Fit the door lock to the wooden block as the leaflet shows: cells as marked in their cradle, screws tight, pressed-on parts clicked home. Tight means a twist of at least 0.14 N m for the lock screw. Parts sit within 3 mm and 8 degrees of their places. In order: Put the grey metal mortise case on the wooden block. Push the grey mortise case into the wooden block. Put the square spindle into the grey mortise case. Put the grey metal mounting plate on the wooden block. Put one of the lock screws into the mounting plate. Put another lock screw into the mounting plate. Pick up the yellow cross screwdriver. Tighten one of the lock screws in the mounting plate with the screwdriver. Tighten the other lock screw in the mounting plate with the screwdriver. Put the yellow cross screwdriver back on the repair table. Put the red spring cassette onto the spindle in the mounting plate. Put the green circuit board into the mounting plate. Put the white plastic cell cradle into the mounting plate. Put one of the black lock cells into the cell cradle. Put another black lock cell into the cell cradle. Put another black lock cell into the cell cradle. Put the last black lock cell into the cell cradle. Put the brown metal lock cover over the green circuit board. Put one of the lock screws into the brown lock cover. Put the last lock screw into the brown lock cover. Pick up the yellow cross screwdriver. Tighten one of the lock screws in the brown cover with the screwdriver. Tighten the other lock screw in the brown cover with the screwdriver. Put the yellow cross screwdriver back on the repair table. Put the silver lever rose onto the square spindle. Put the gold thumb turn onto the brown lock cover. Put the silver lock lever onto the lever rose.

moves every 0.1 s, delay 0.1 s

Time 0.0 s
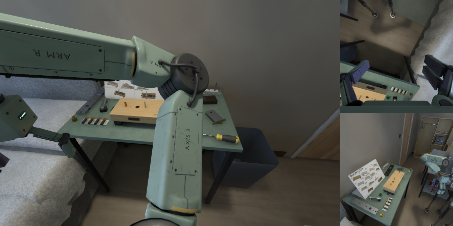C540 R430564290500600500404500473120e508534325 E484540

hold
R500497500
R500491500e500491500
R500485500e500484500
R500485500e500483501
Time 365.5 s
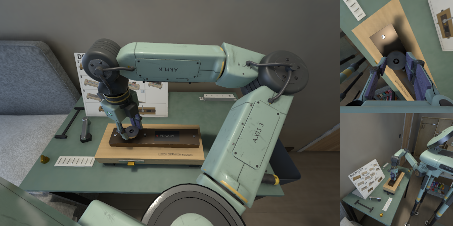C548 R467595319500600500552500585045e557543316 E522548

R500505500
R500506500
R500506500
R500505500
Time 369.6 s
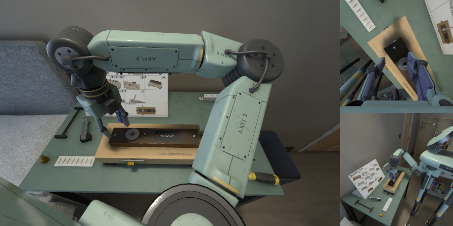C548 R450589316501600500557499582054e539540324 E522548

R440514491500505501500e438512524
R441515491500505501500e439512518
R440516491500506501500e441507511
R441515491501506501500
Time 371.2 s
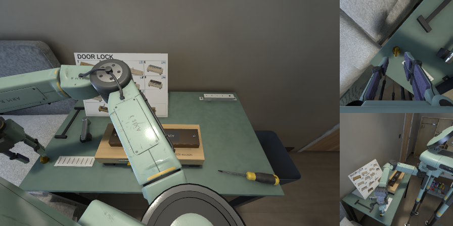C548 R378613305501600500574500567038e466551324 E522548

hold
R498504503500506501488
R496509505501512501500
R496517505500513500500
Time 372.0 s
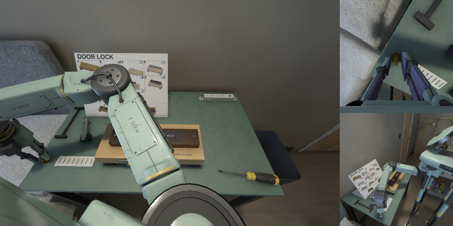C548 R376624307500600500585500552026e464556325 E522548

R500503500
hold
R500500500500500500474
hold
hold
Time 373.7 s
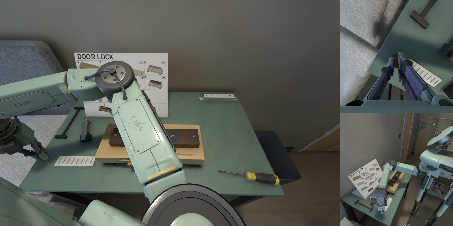C548 R383616308499600501582500557008e474550328 E522548

R555477504500485499500e551491514
R557480502499484499500e553490510
R559479499499484499500e555489506
R559479496500484499500e554493503
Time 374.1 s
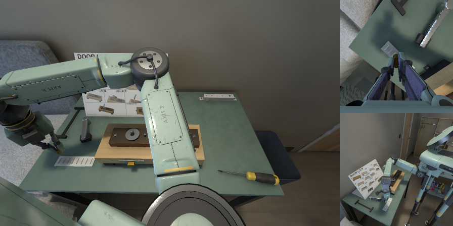C548 R409605309498600500565501576008e497546333 E522548

R560480494500484498500
R560480492499484498500
R558480493499484499500
R558480497499484499500
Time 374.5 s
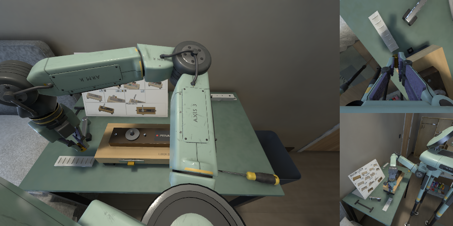C548 R432597306499600501548500588008e522544331 E522548

R559480501499483498500e554512491
R558479509500483498500e555511486
R556480516500484499500e557504477
R553483520499485499500e555499471
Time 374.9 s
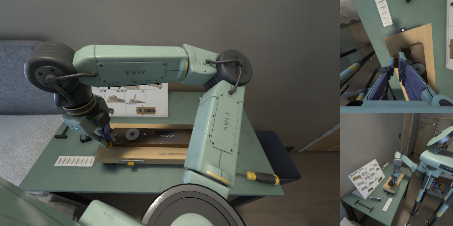C548 R457588308499600501525499597008e547548324 E522548

R547488522499485499500e549493466
R538498521500488499500e539494469
R530509517500491499500e530499475
R517516510500495499500e518496482
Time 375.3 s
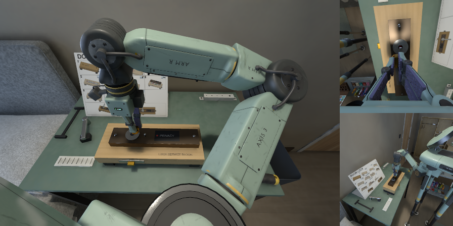C548 R476586317499600500506500600008e565547311 E522548

R505517503e508496491
R500510500
R500503500
hold
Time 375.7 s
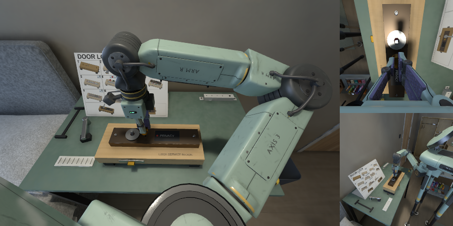C548 R478591318500600500503500600008e567546309 E522548

hold
hold
R500501500500499500500
R500502500
R500504500
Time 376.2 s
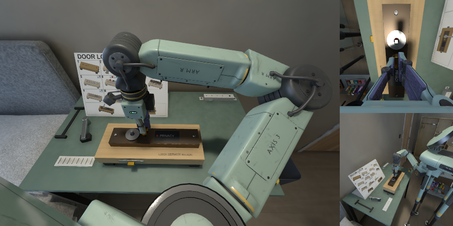C548 R478591318500600500502500600008e567547309 E522548

R500505500
R500505500
R500505500
R500505500
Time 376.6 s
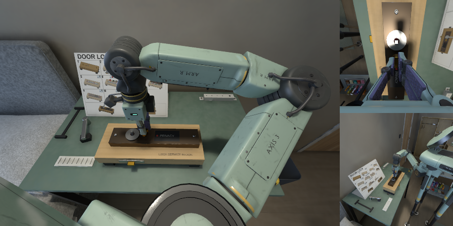C548 R478594318500600500502500600008e567548309 E522548

R500505500
R500506500
R500506500
R500505500
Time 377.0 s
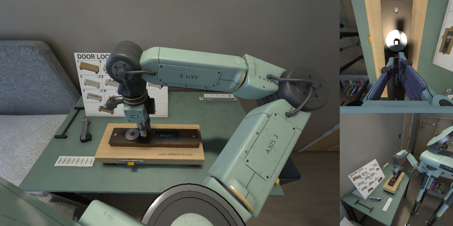C548 R478596318500600500502500600008e567549310 E522548

R500504500
R500500500
hold
hold
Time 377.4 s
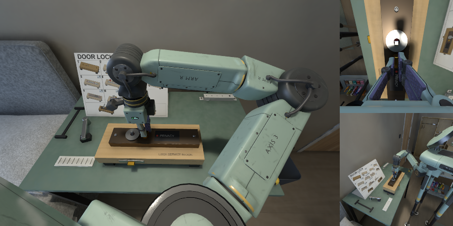C548 R478596318500600500502500600008e567549310 E522548

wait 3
R500503500
R500505500
R500507500
R500509500
hold
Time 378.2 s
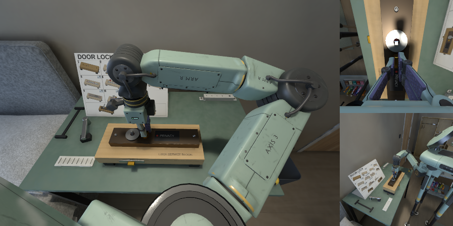C548 R478597319500600500502500600008e567549310 E522548

hold
R500503500
R500499500
R500498500
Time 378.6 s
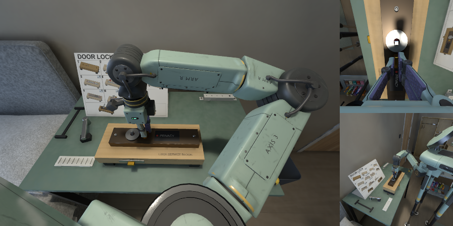C548 R478596318500600500502500600008e567549309 E522548

hold
hold
R500500500
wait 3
R500500500500500500511
hold
hold
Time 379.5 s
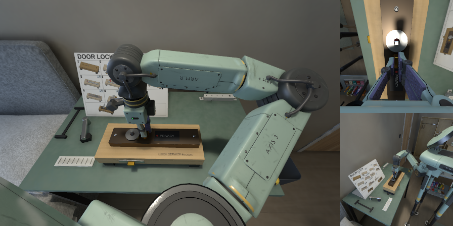C548 R478597318500600500502500600015e567549310 E522548

hold
hold
hold
R500489500
R497479501500501500500
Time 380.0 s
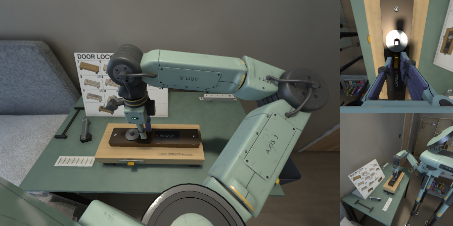C548 R478596318500600500502500600019e567548309 E522548

R481479508500509500500
R463485516500517500525
R450496523500523500500e453487529
R444505525500526500500e447497533
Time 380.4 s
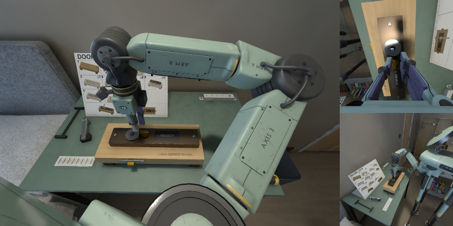C548 R468588323500600500520500598021e553540317 E522548

R442510526500527501500e444506533
R439510526501529501500e441507529
R440511526501529501500e442501520
R440511527501528501500e442506517
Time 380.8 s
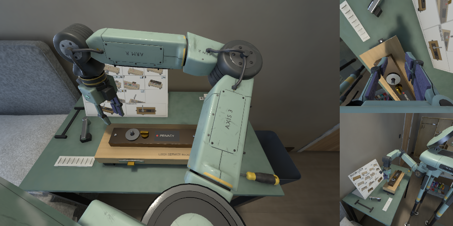C548 R442592334500600499557501582044e529541328 E522548

R440511527501528501500e440514516
R442512525501527501500e442513510
R444514524501527501500
R449516522501524500500
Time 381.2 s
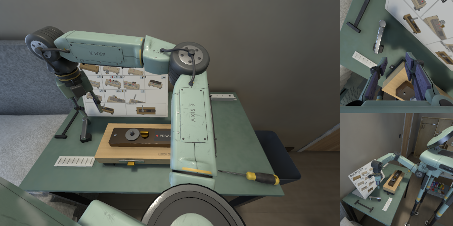C548 R417596345500600499585500552044e503546333 E522548

R459520518501519500500
R472524513502513501500
R485525508502508501500
R495522503501503501500
